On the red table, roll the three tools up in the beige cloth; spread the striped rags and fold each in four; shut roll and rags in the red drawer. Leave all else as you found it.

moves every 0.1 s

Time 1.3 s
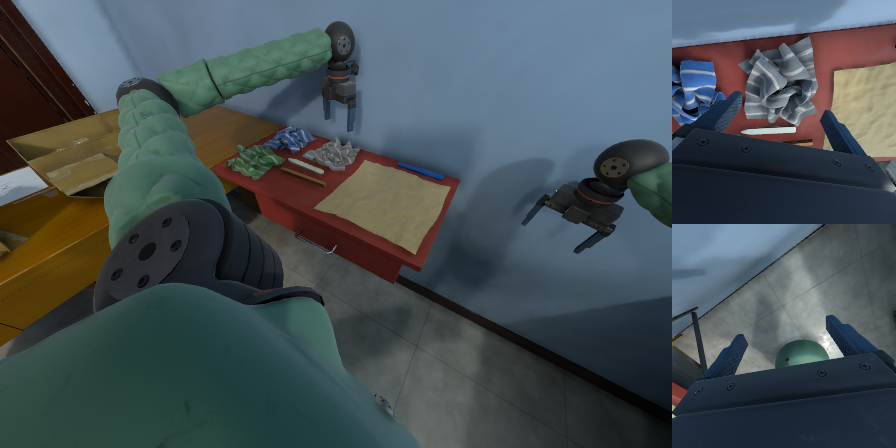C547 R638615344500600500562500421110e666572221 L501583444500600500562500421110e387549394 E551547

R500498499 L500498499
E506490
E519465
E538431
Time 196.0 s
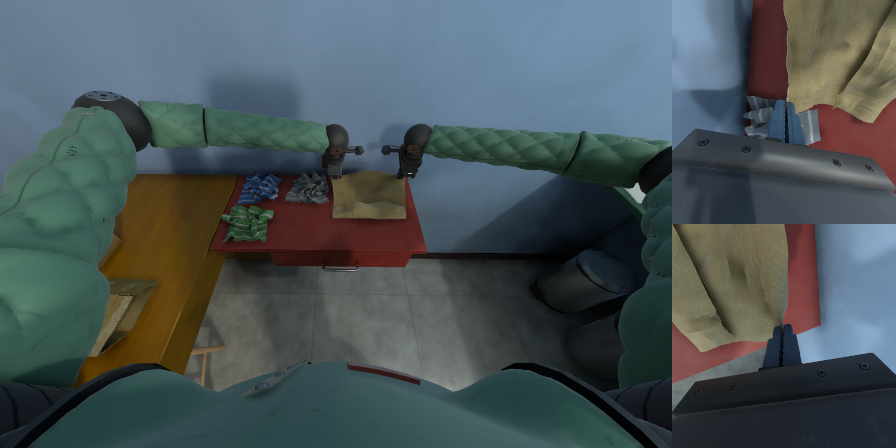C552 R562645422501594535502465594002e656563325 L498645424501594535497535406002e384557361 E500552

R499484480507500500500 L499482481508500500500
R500486478507500499500 L499486478507500500500
R499488477507500499500 L499488477507500500500
R499489477507500500500 L498489477507500500500e496499498
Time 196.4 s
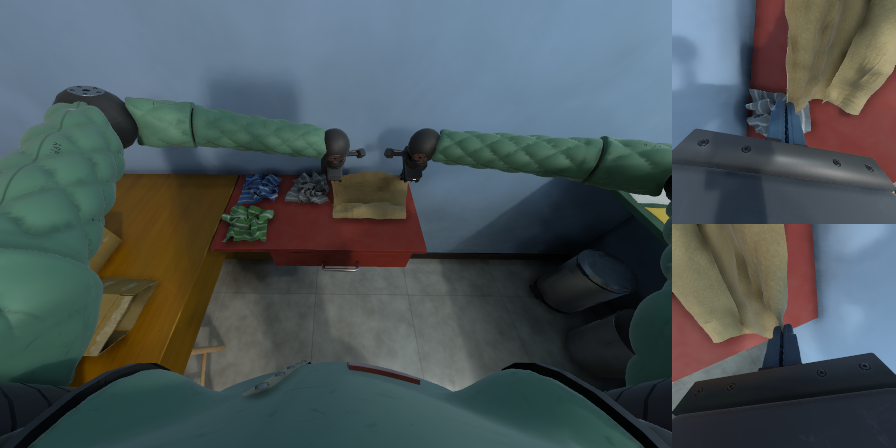C551 R562639414502590544502456590002e662562318 L498639416501589545498545411002e380554359 E500552

R498490477506500500500 L498491476506500500500e495498498
R499491476506500500500 L499492476506500499500e496500498
R499493475507500500500 L500494475507500500500e497502499
R499494475507500500500 L499494475507500500500
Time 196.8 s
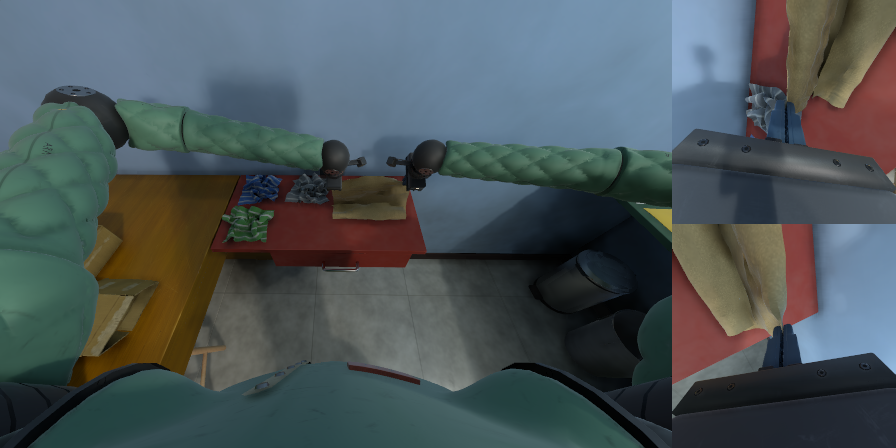C551 R561637404502585553502447585002e667563312 L498637406502585553498553415002e377554358 E500552

R499498475507500500500 L499499475507500500500
R498499476507500500500 L499500476507500500500
R498504475507500500500 L499504475507500500500
R498506476507500499500 L499506476507500500500e503510501
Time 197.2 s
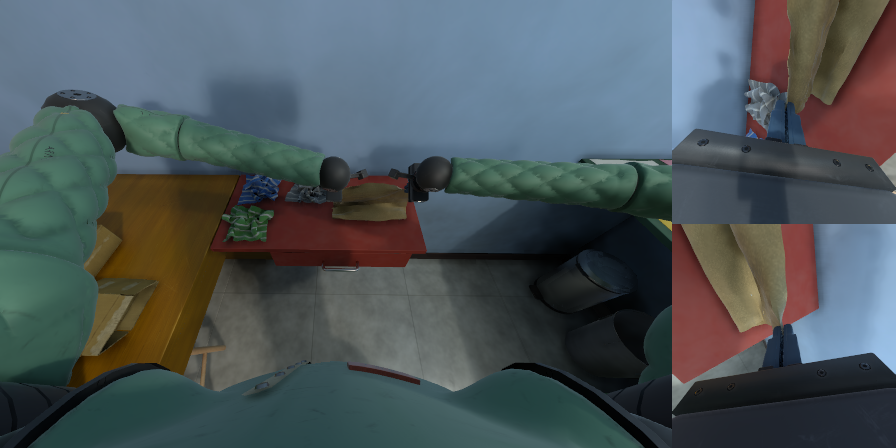C551 R561637395502579561502439579002e670565307 L498637397502579561498561421002e376556358 E500552

R500507477508500499500 L499508476507500500500e503513501
R500508477508500500500 L499509477508500500500e506513502
R499511478507500500500e503510493 L499511478507499500500
R498513479506500500500 L499512480507499500500
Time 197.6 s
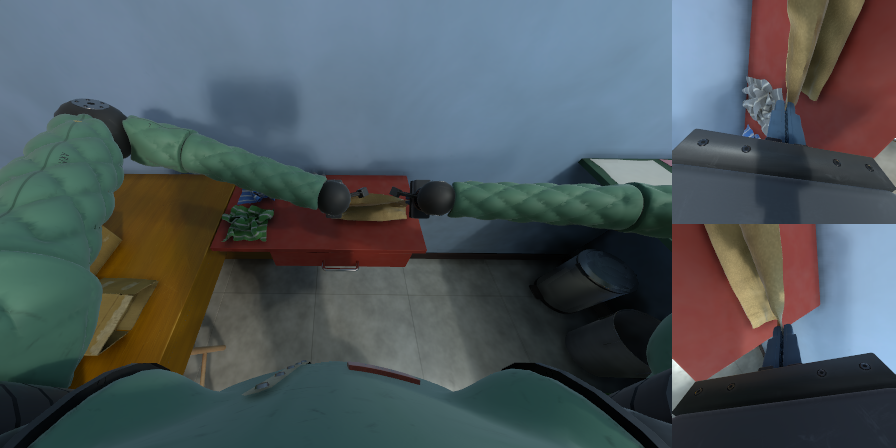C551 R561640385502572569502431572002e673569302 L497641387502572569498569428002e378560359 E500552

R499515482505500500500 L499515482506500500500
R499517483505500500500 L499518483505500500500
R499519485505500500500 L499519485505500500500
R499520487505500500500 L499521487505500500500
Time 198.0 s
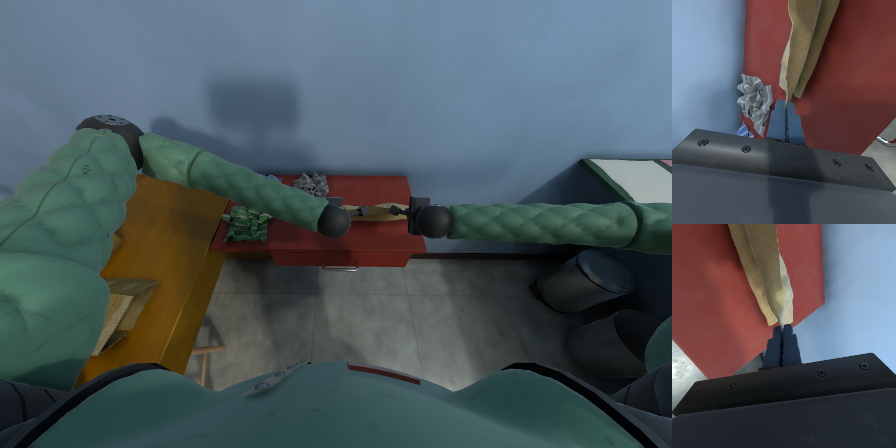C551 R560648379502567574502426567002e673575299 L497648381502567575499575433002e380568359 E500552

R499522489505499499500 L499522490504500500500
R499522491504500499500 L499523492503500500500e507518500
R499523493503500500500 L499523493503500500500e508517500
R500522495 L499523494503500500500e507516500
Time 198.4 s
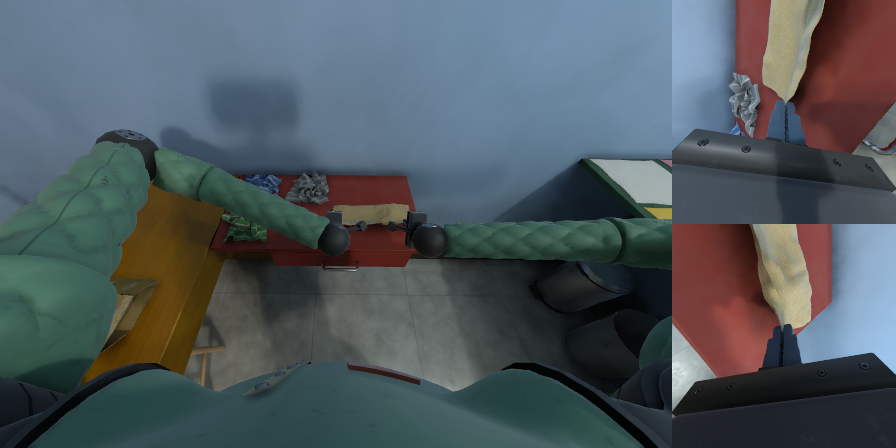C551 R560658375502563578501422563002e672581298 L497658378502563578498578437002e382576359 E500552

R500519496502500500500 L500518496
R499513497 L499513498
R499507498 L499506499
L499502499501500499500
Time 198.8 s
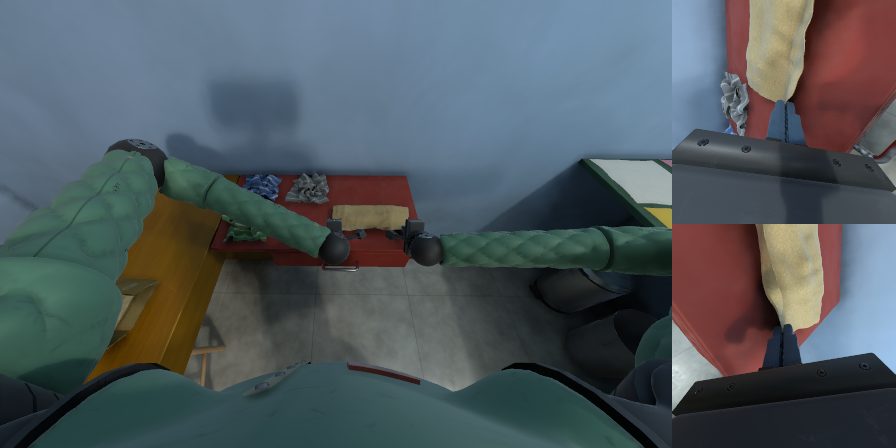C551 R560664374502562579501421562002e671585297 L497665377502562579498579438002e384580358 E500552

hold
hold
L499498499
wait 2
R499498499500500500514 L499499499500500500514
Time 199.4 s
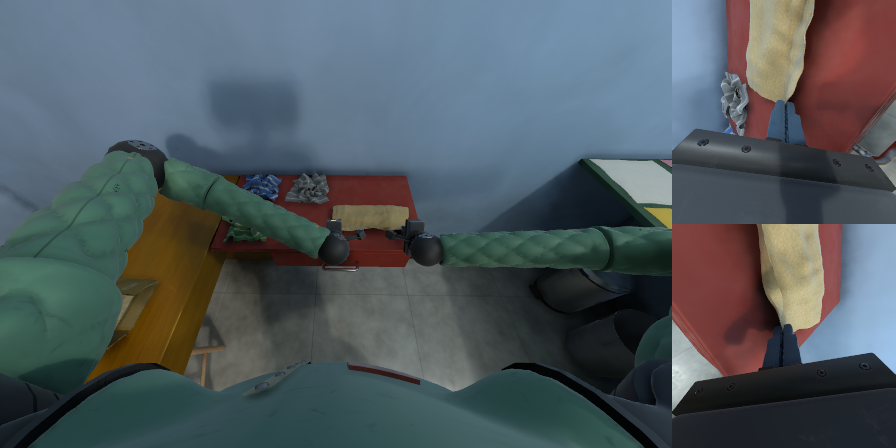C551 R560665374502562579501421562002e671585298 L497665377502561579499579439002e384581358 E500552

hold
hold
hold
hold
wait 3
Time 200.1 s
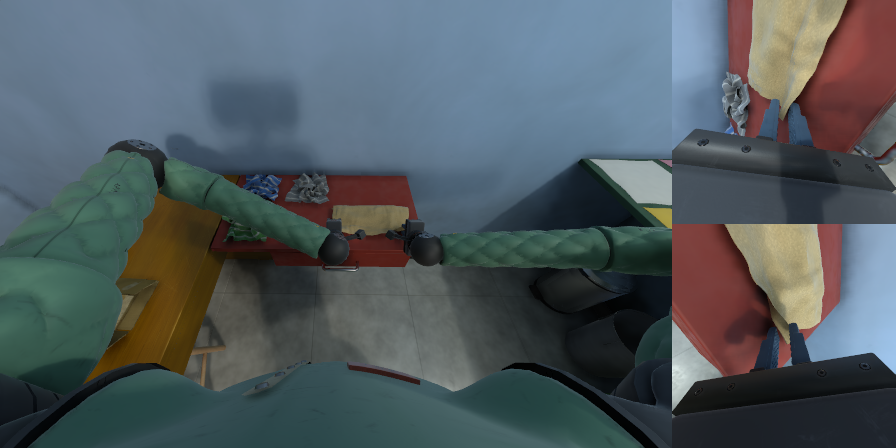C551 R560664374502562579501421562016e671585298 L497665377502561579499579439015e384581358 E500552

R499495494500500500503 L499497493499500500504
R499491489500500500509e502494500 L499493487499500500510
R499485484 L500486483
R499480483498500500509 L499482482497500500509
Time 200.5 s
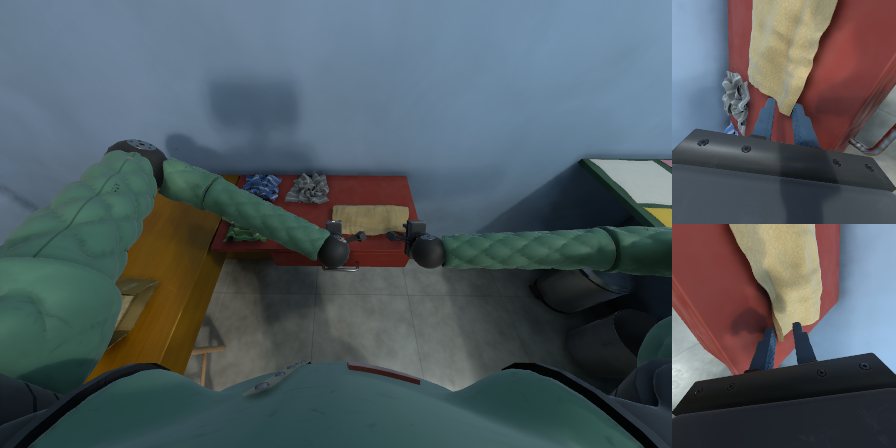C551 R560662371502562579502421562025e672583296 L497662373502561579499579439025e383581358 E500552

R500481489492500500500 L499480489492500500500e494485501
R501483498487500500510 L498482498487500500510e491480500
R502484505484500500500 L498484505484500500500e488478499
R503484508483500500509 L497486508483500500509e488479498
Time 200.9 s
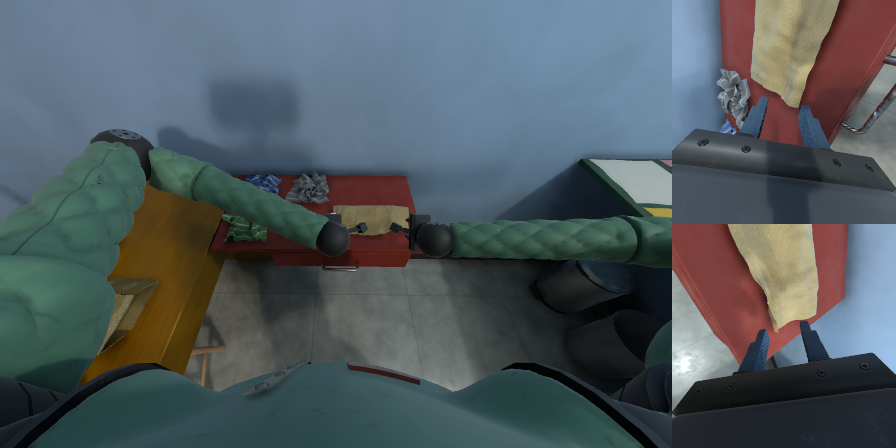C551 R561655369502573568502432573044e674576297 L496655371502573568498568427044e380573358 E500552

R504485511483500500500 L497485510483500500500e489479498
R505487512483500500509 L498487510483500500509e492480499
R504491512483500500500 L498491511484500500500
R503494513483500500508 L498494513484500500508
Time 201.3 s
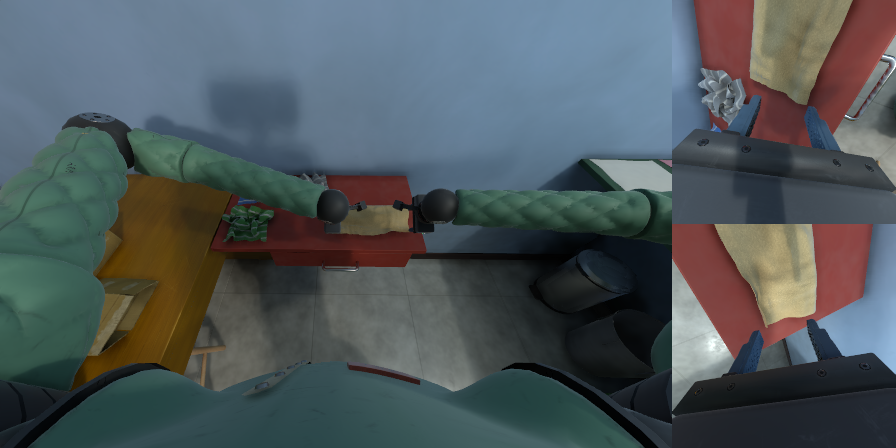C551 R563650374501588548502452588062e674568300 L496651376501587549498549413062e376565357 E500552

R502497514484500500500 L498496514484500500500
R501497516483500500508 L498498516483500500508
R501498518483500500500 L499499518483500500500
R501499520483500500508 L499498520483500500508
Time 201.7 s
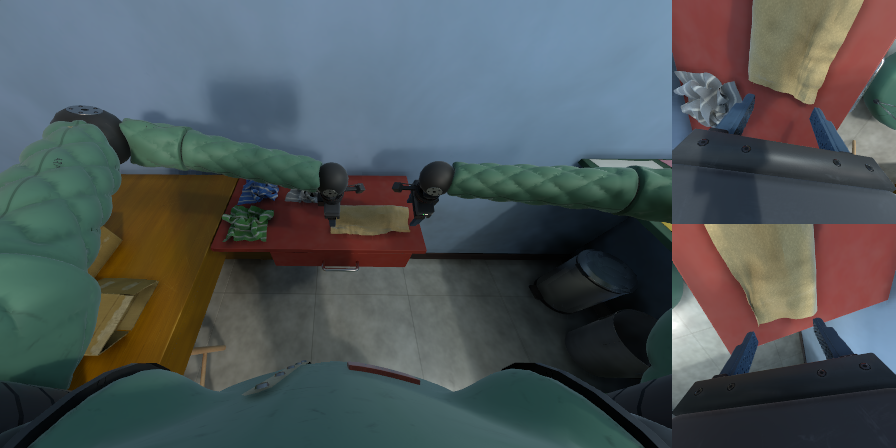C551 R564650381501597526502474597078e670565307 L496650383500597526498526404078e375562357 E500552

R502499522484500500500 L499497522484500499500
R501497522485500500504e480496527 L499498523485500500504e511500506
R501497519487500500500 L499498519488500500500
R500497514491500500500 L499498513491500500500
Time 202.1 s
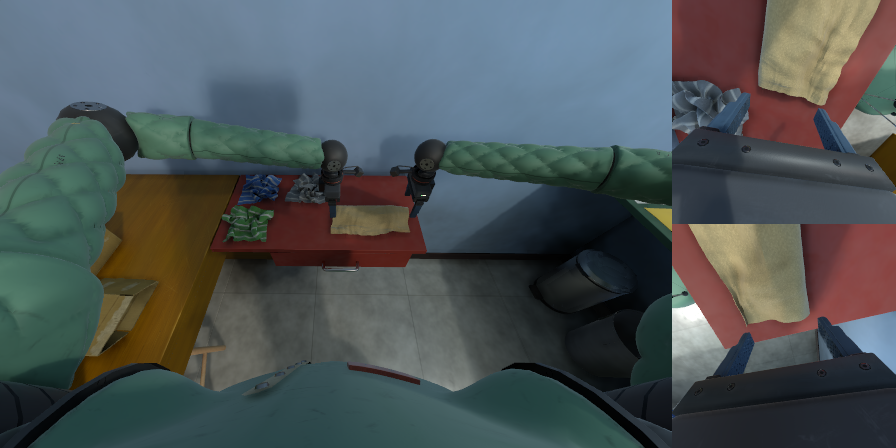C551 R565650390500600504502496600090e664563315 L496650391500600505498505400090e378561358 E500552

L499499506495500500500
R499498501 L499498502
hold
hold
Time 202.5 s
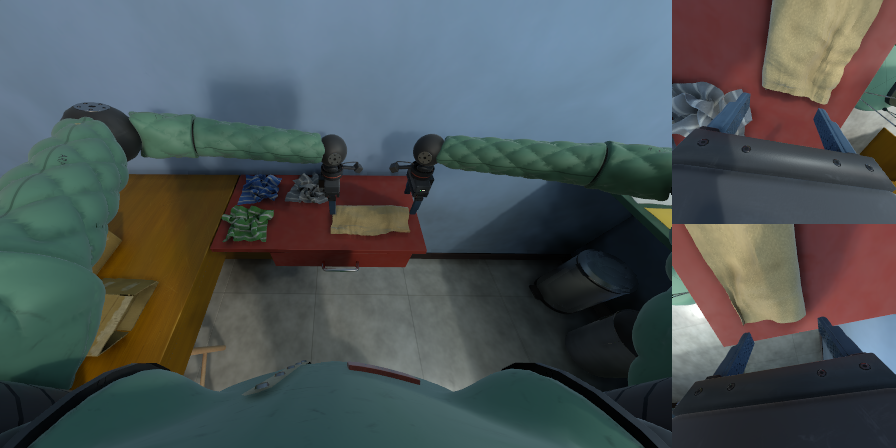C551 R565649392500600500502500600090e663563317 L496650393500600500498500400090e378561358 E500552

hold
hold
hold
R499502500 L501502500
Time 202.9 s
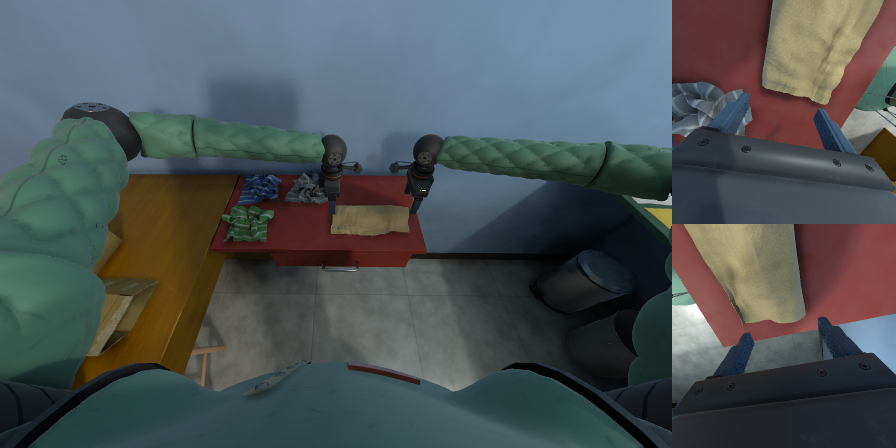C551 R565650392500600500502500600090e663563317 L496650394500600500498500400090e378561358 E500552

R499505500500500500497 L502506500500500500497
R499510501 L503511501
R499513502 L504514502
R499515502 L504515502
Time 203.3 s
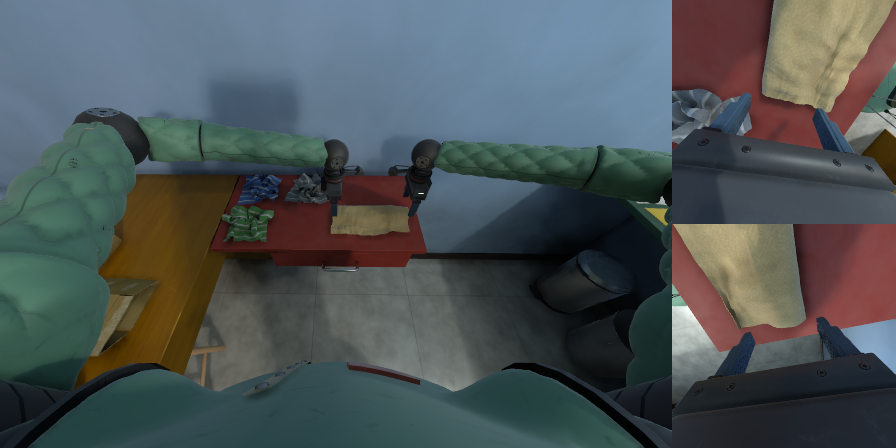C551 R565655393500600500502500600087e662565318 L498655395500600500498500400087e381564359 E500552

R500516501500500499497 L503516501500500500497
R499515499 L501515501
R499515499500500500500e493507507 L500516499e508510502
R499516499 L500517498
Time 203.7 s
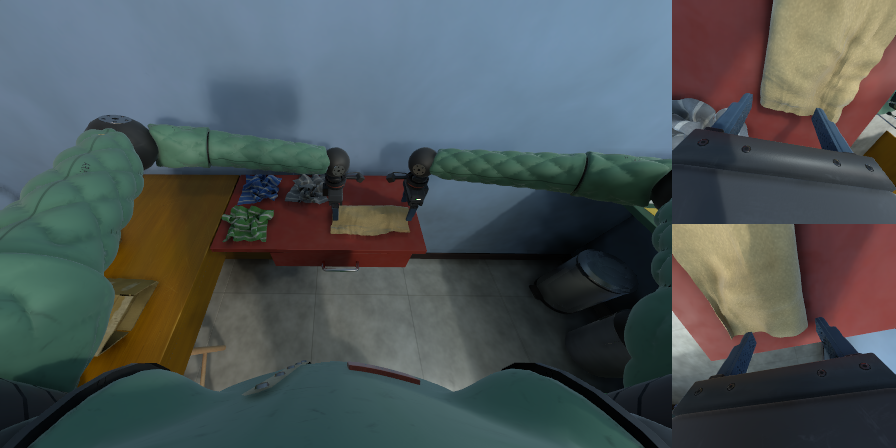C551 R565662393500600500502500600084e661568319 L498662395500600500498500400084e383568359 E500552

R499516499 L500516499
R499513499 L500513499
R499508499 L500508500
R499503499 L499503499
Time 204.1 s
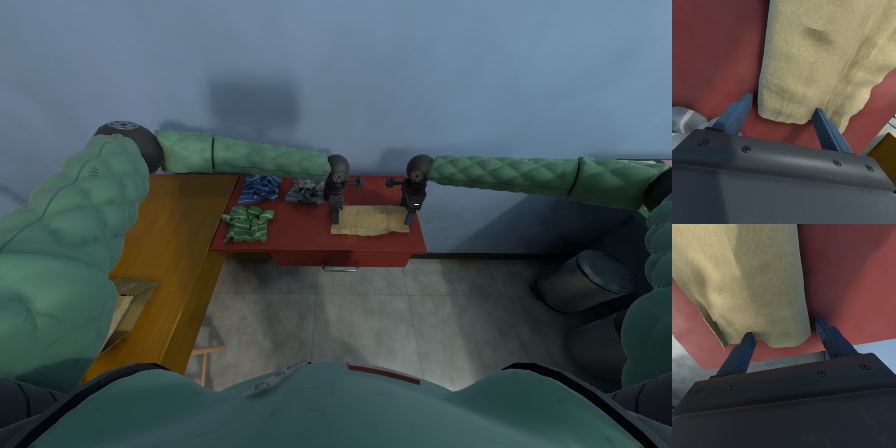C552 R565667393500600500502500600084e660570320 L499668395500600500498500400084e384571359 E500552

L499500499
hold
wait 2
R499498499500500500482 L499499499501500500482
hold
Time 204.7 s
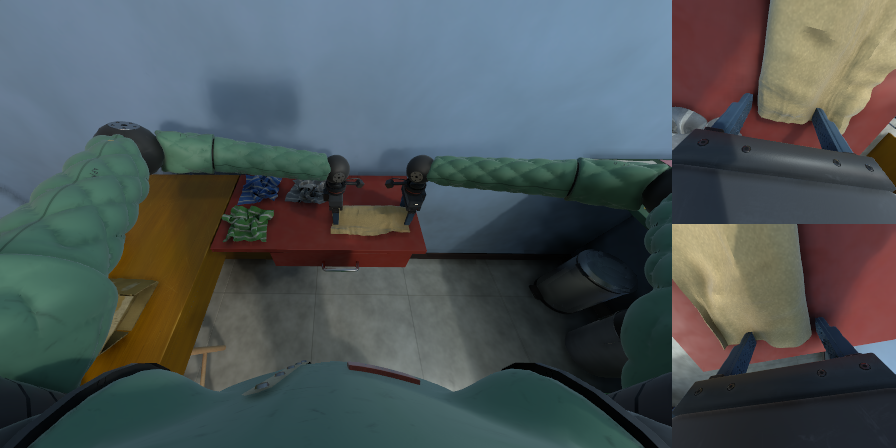C551 R565668393500600500502500600084e660570320 L499668395500600501498501400084e384571359 E500552

hold
hold
R499499499500500500490 L500499499500500499490
R498499500500500500490 L500499499500500499490
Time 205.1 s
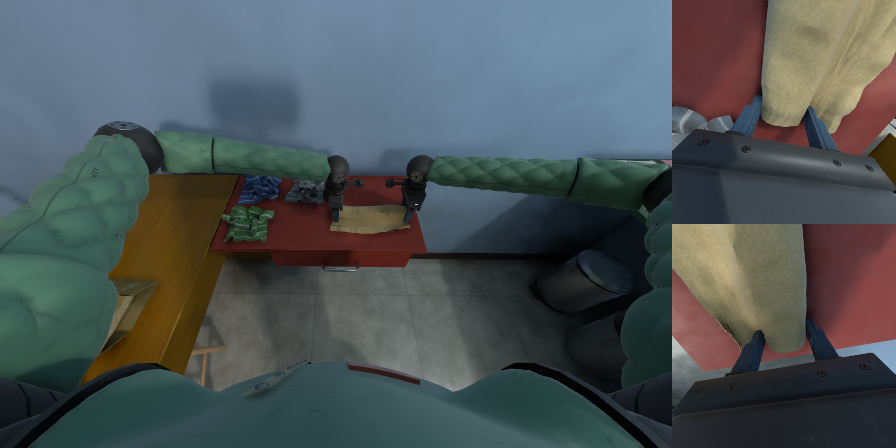C551 R565668393500600500502500600056e660570320 L499668395500600501498501400056e384571359 E500552

R498498500500500500490 L501499499500500500490
R497498499500500500490 L501499499500500500490
R497498499500500500490 L502499499500500500490
R497499499500500499490 L501499499500500500490
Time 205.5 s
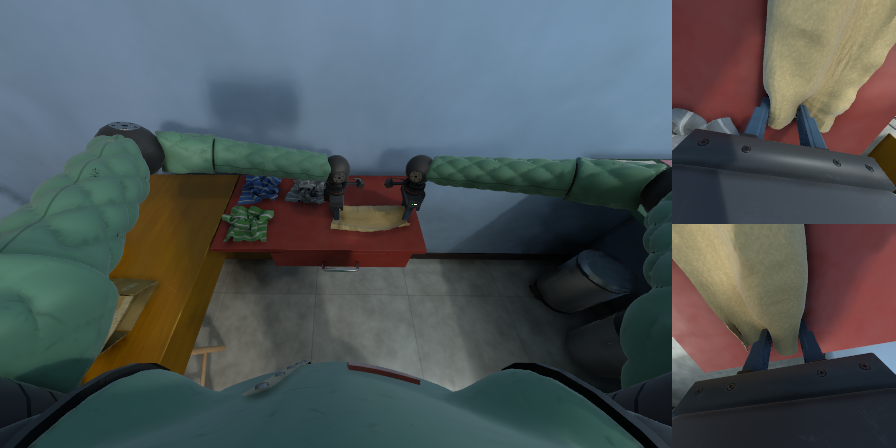C551 R564668393500600499502501600036e659570320 L499668395500600500498500400036e384572360 E500552

R497498499500500499490 L502499499500500500490
R497498499500500500490 L501499499500500500490
R498498499501500500492 L500499499500500500491
hold
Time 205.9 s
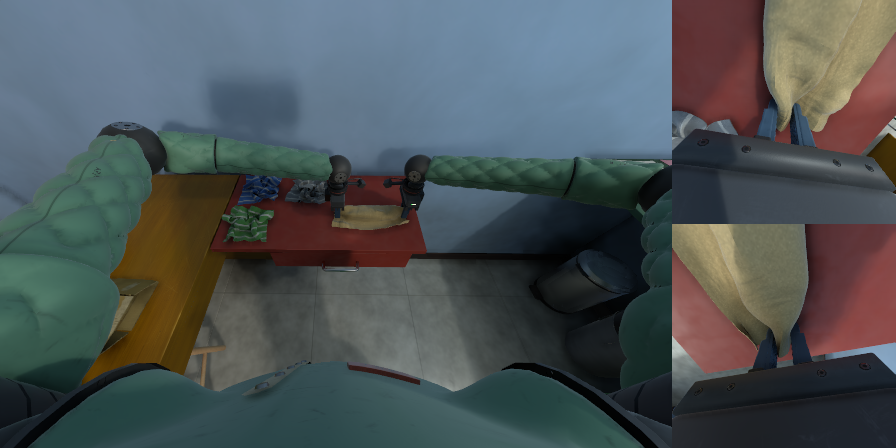C551 R564667393500600500502500600018e659571321 L500668395500600500498500400017e385572360 E500552

R500499499500500500500
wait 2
R499498499
hold
R498498499
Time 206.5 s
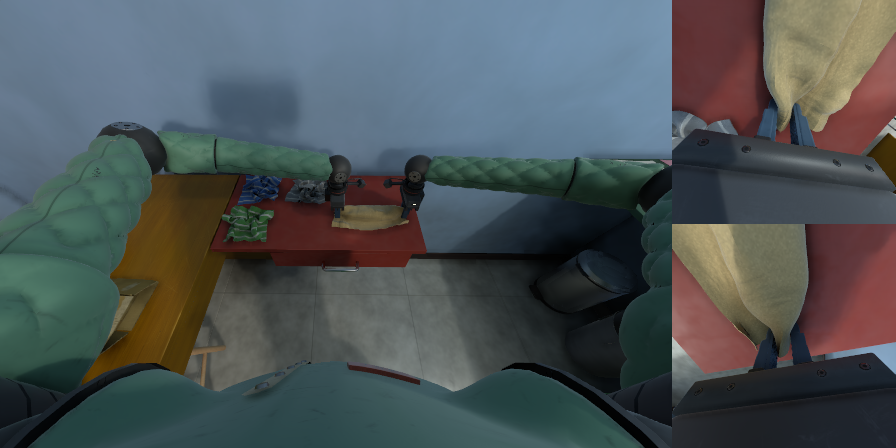C551 R564668393500600500502500600018e659571321 L500668395500600500498500400017e385572360 E500552

R498498499500500500496 L500499499501500500496
hold
hold
R499499499500500500496
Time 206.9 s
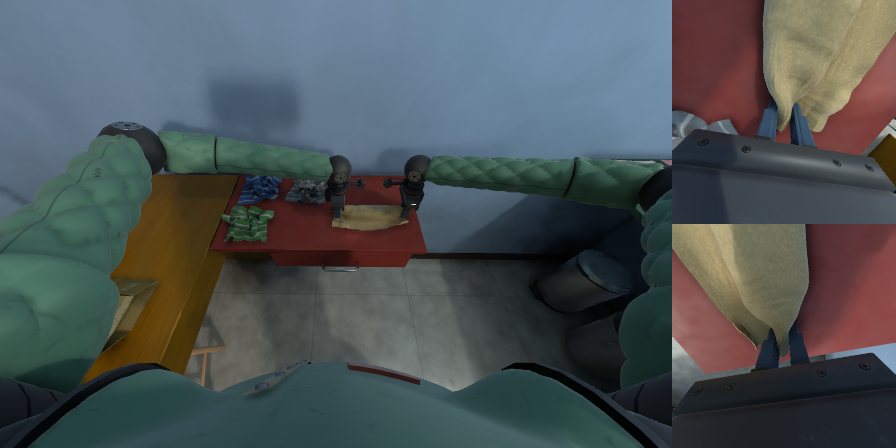C551 R564667393500600500502500600015e659571321 L500668395500600501498501400017e385572360 E500552

hold
R499499499500500500497
L499499499500500500496
R499499499500500500497
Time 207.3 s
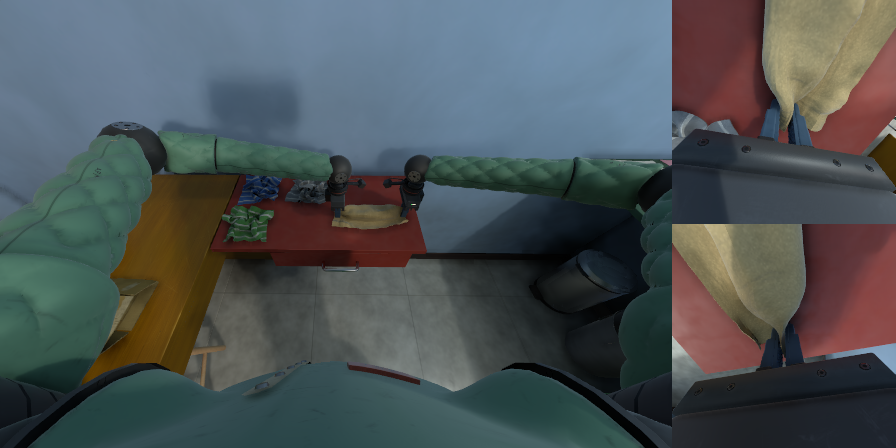C551 R564668393500600499502501600006e659571321 L500668395500600501498501400012e385572360 E500552

L499499499500500500497
hold
L499499499500500500497
hold
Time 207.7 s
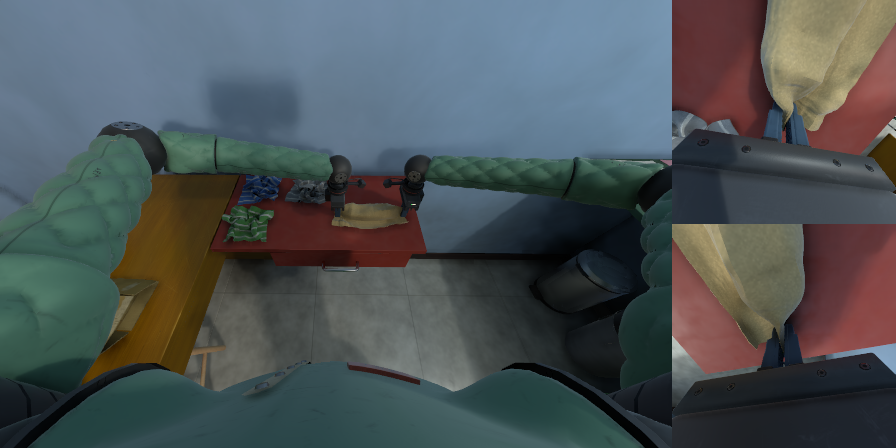C551 R563668393500600499502501600004e659571321 L500668395500600501498501400007e385572360 E500552

R500498499501500499505 L499499499500500500497
hold
R499499499500500500500
hold
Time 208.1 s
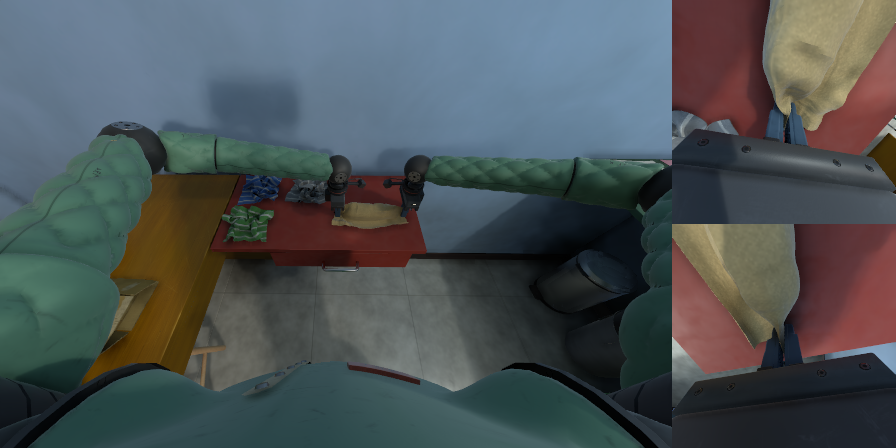C551 R564667393500600500502500600004e659571321 L500668395500600500498500400004e385572360 E500552

hold
L499499500500500500505
hold
L500499499
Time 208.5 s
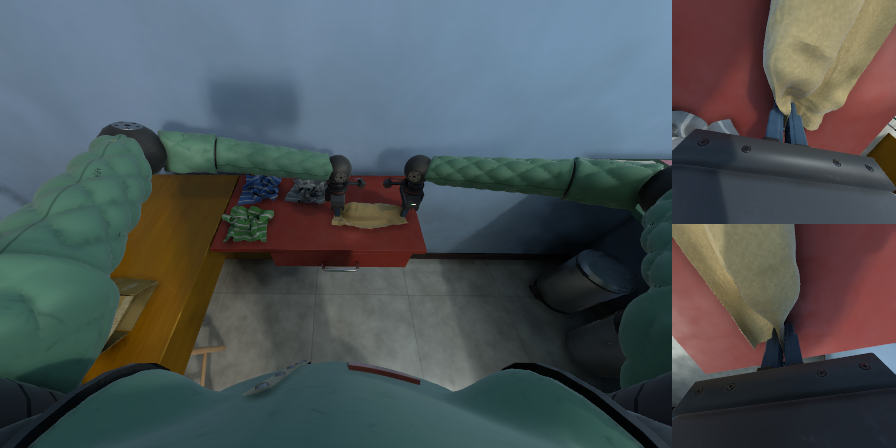C551 R564667393500600500502500600004e659571321 L500668395500600500498500400005e385572360 E500552

hold
hold
R500497499 L499497499
R500495499 L499495499
R499492499 L499492499
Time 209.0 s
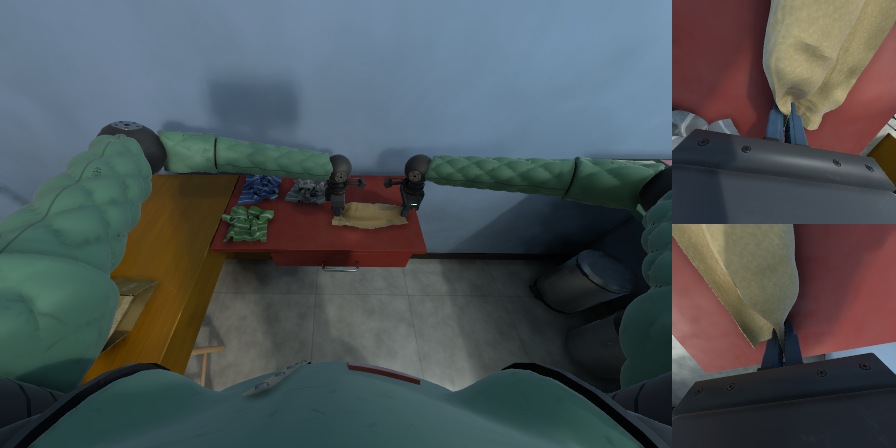C551 R564667393500600500502500600004e659570320 L500667395500600500498500400005e385571360 E500552

R499489499 L499490499
R500488499 L499489499
R500488499 L498489499
R500489499 L498488499e503496502
